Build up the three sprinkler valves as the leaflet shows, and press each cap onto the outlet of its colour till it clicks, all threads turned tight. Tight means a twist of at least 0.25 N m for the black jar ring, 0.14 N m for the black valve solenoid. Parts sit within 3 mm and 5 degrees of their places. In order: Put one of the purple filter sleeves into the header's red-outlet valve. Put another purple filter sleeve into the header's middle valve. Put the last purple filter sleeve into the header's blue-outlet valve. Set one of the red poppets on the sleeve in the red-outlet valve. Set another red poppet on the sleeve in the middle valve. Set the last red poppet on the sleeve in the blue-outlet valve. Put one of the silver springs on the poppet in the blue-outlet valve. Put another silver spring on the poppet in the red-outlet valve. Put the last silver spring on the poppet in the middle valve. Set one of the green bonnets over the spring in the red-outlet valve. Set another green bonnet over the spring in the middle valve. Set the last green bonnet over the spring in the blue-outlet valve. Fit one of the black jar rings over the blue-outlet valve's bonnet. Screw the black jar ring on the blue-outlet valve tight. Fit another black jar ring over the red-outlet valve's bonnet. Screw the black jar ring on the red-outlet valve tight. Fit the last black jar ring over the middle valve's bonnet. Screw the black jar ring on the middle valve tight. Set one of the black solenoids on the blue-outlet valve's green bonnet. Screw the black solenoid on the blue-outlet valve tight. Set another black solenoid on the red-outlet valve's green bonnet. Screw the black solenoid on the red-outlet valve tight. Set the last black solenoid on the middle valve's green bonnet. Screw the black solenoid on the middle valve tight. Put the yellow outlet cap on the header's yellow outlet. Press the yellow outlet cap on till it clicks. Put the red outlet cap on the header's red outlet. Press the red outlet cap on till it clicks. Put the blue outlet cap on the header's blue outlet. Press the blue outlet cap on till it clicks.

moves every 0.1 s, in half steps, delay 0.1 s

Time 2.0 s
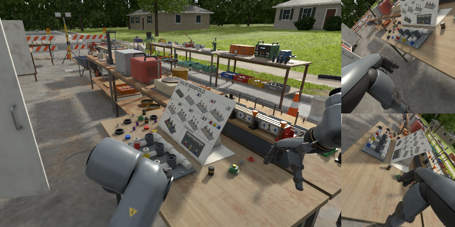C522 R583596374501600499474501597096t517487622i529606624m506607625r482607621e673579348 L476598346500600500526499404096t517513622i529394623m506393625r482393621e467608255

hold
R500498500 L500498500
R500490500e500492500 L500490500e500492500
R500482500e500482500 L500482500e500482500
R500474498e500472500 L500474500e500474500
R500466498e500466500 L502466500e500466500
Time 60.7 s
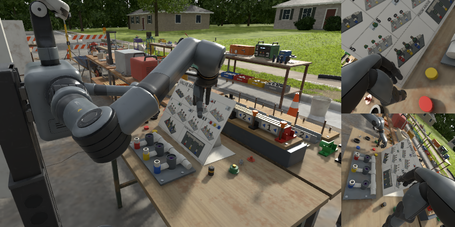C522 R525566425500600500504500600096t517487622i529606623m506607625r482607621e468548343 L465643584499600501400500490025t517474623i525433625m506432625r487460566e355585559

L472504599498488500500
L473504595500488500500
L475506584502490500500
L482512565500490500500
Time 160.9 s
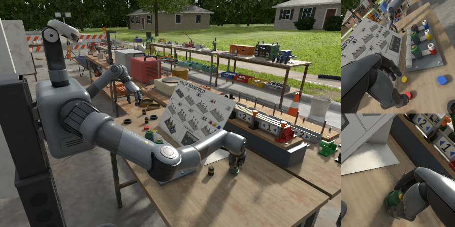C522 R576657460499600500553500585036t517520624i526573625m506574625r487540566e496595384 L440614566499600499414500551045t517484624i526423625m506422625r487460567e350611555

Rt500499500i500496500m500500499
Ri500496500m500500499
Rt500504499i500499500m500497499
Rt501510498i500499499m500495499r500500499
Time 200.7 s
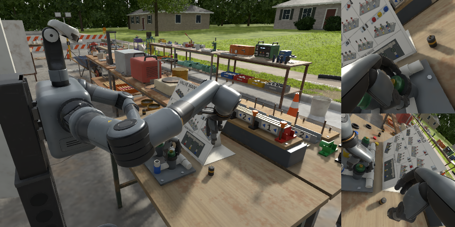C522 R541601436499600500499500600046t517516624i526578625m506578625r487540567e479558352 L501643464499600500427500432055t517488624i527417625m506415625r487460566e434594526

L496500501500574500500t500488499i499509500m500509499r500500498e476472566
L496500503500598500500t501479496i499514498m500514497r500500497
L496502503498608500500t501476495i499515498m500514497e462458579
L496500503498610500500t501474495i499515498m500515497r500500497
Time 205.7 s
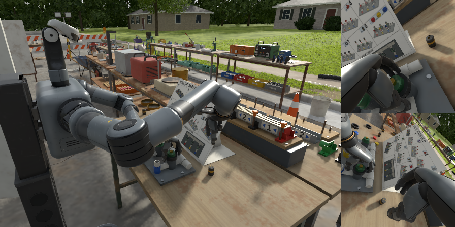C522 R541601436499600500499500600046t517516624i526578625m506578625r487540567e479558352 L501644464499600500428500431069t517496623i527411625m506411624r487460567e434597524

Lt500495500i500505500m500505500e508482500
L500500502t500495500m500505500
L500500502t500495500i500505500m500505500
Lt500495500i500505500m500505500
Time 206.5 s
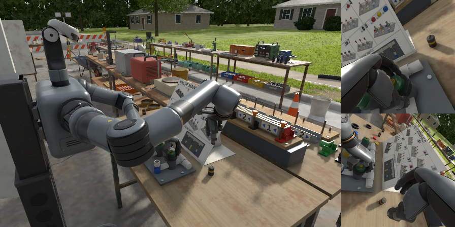C522 R541601436499600500499500600046t517516624i526578625m506578625r487540567e479558352 L501644465499600500428500431055t517488624i527418625m506416625r487460567e434595525

L496500499500546500500t501477497i499512499m500513498r500500497
L496500501500574500500t502475495i499514498m500514497e476474566
L496500501500598500500t502474495i499515498m500515497r500500497
L494500503500608500500m500515497r500500497e460460579
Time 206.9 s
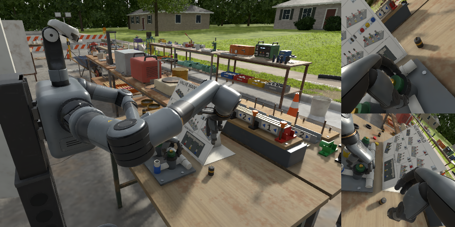C522 R541601436499600500499500600046t517516624i526578625m506578625r487540567e479558352 L500644464499600500405499469051t517486624i527419625m506417625r487460564e430590538

L496500503498608500500
L496502503498606500500r500500497e476446547
L496502503498602500500
L496502503500590502500
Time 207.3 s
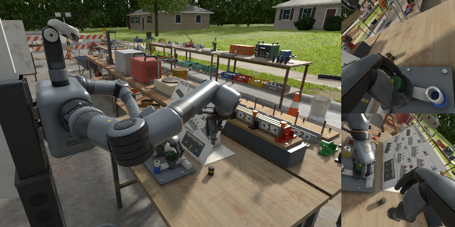C522 R541601436499600500499500600046t517516624i526578625m506578625r487540567e479558352 L500644465499600501412499548051t517485624i527419625m506417625r487460560e425578548

L499502504500578502500r500499498
L501502504498570502500
L501502504500570500500
L500500502500574500500r500499498e516548475
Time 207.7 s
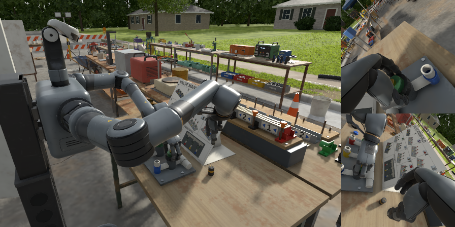C522 R541601435499600500499500600046t517516624i526578625m506578625r487540567e479558352 L500644466500600501453499588051t517486624i527419625m506417625r487459558e428571546

L500500502500578500500
L502502502500588502500
L502502502500600502500
L502500502500590500500
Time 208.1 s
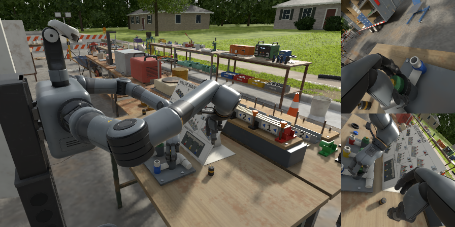C522 R541601436499600500499500600046t517516624i526578625m506578625r487540567e479558352 L500644466500600501505499600051t517486624i527419625m506418625r487458556e433579538

L502502500500568500500
L500502500500538500500
L500500500500514500500
hold
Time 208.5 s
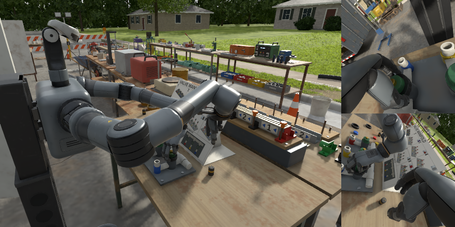C522 R541601436499600500499500600046t517516624i526578625m506578625r487540567e479558352 L500644466500600500554500584051t518486624i527420625m506418625r487458556e440581523

hold
Lt500477496i499512499m500512498r500499500
Lt500490499i500505500m500505499
L500500500502498500500t500501500i500499500m500499500r500501500
Lt500501500i500499500m500499500r500501500
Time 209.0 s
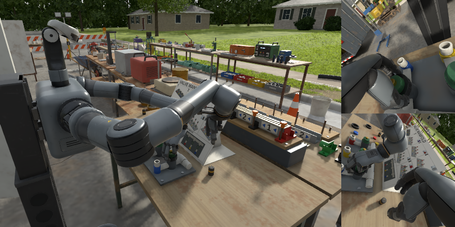C522 R541601436499600500499500600046t517516624i526578625m506578625r487540567e479558352 L500644466500600501554499584053t517487624i527419625m506417625r486457556e440581523

Lt500501500i500498500m500498500
L500502500498496500500t500501500i500498500m500498500
L500500500498478500500t500504500i500496500m500496500r500500501e490498524
L498500500500456500500t500509500i501493500m500493500r500501505
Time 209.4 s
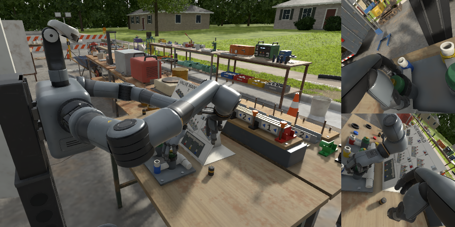C522 R541601436499600500499500600046t517516624i526578625m506578625r487540567e479558352 L501644466500600500551500586057t518490624i527417625m506415625r487458556e440581524

L496500501502426500500m500496500r500501507
L496500499500404498500t499504500i500497500r500501507e455488586
L496498499500406498500r500501505
L496500499500416498500r500500503
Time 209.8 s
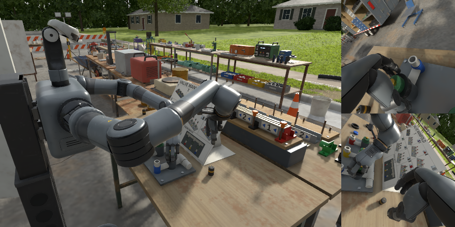C522 R541601436499600500499500600046t517516624i526578625m506578625r487540567e479558352 L500644466500600502486498599070t517497624i527411625m506410625r487460564e430578542

L499500496498420498500t500499500r500500502
L499500496498422498500e477486529
L500498498500426500500r500500501
L500500498500422500500
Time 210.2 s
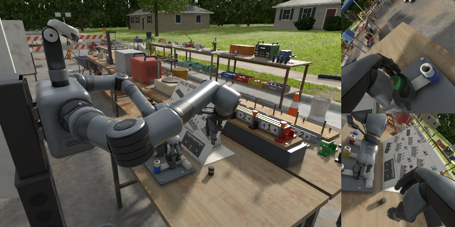C522 R541601436499600500499500600046t517516624i526578625m506578625r487540567e479558352 L500644466499600502434498575069t517496624i527411625m506410625r487460566e426575548

L501500496498412498500
L501500496498402498500
L504498497500396498500
L504498497502392498500
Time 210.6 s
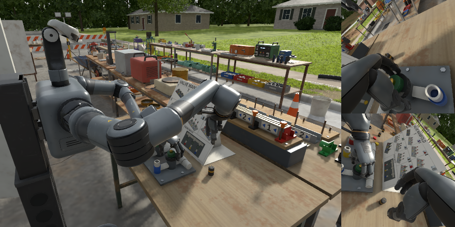C522 R541601436499600500499500600046t517516624i526578625m506578625r487540567e479558352 L500644465499600500401499513069t517496624i527411625m506410625r487460567e426587544

L504500499502392500500
L504500499500398500500e536534422
L502502500500418502500
L500500500502444502500e523504451
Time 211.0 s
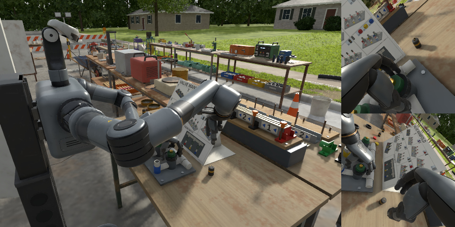C522 R541601435499600500499500600046t517516624i526578625m506578625r487540567e479558352 L501644464500600499418499443069t517496624i527411625m506411625r487460567e432595529

L498500500502472502500
hold
L500500502
hold
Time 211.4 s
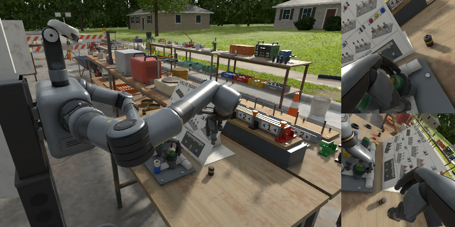C522 R541601436499600500499500600046t517516624i526578625m506578625r487540567e479558352 L501644464499600500425499434069t517496624i527411625m506411625r487460567e434595526

hold
Lm500501500
L500500502500498500500t500496500i500504500m500505500
hold
L500500500500500500500t500496500i500504500m500505500
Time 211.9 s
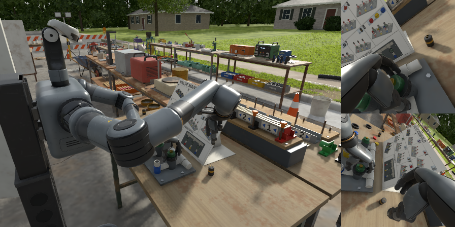C522 R541601436499600500499500600046t517516624i526578625m506578625r487540567e479558352 L501644465499600500426499433063t517494624i527414625m506414625r487460567e434595526

Lt500496500i500504500m500505500
L500500500500502500500t500496500i500504500m500505500
Lt500496500i500504500m500500499
L500500500500504500500t500496500i500504500m500499500
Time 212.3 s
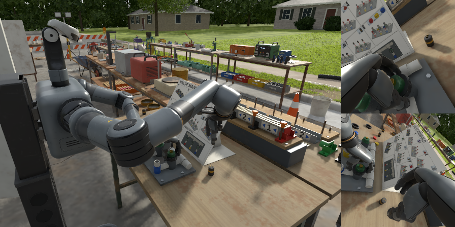C522 R541601436499600500499500600046t517516624i526578625m506578625r487540567e479558352 L501644465499600500425499434056t517489624i527418625m506417625r487460567e434595526

L498500498500520500500t500496500i500500499
L496498499500540500500t500497500i500502500m500502500
L496500499500562500500t500488499i499507500m500508499r500500498e480476555
L498500500498580498500t501479497i499513499m500513498r500500497
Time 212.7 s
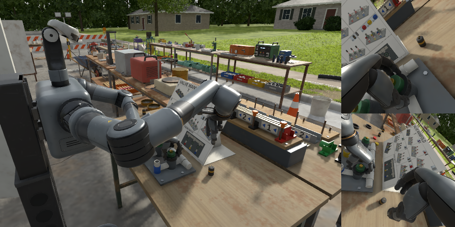C522 R541601436499600500499500600046t517516624i526578625m506578625r487540567e479558352 L501644464499600501409499458053t517487624i527418625m506416625r487460566e432592533

L496500501498588500500t501475495i499514498m500514497e468468567
L496500501500590500500t502474495i499515498m500515497r500500497
L498500500500592500500t502474495r500500497e473460550
L498500502498590500500
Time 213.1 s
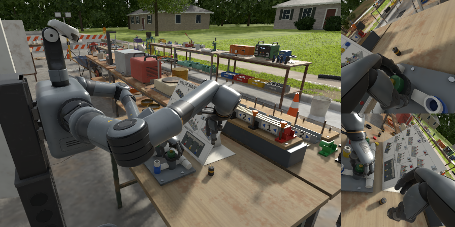C522 R541601436499600500499500600046t517516624i526578625m506578625r487540567e479558352 L500644465499600501403499525051t517486624i527420625m506418625r487459562e426584546

L498502502498586500500r500500497
L498502500500582502500
L498500500500570500500e517440493
L500500500498552500500r500499497
